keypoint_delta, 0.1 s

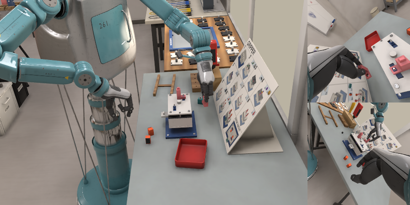R -167 647 1021, 0 100 1, 92 0 40, 19, tips 15 23 124, 15 70 125, 7 44 74. L 140 674 1149, 1 100 1, -18 0 98, 4, tips 15 -33 125, 16 -59 126, 7 -44 66. Base. Camera 1599, -4 51 86, 100 9 0

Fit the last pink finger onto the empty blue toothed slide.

R500500500495500498503500501t500501500i500500500m500500500 L491479495498500495503500506t500491498i501509498m500500500
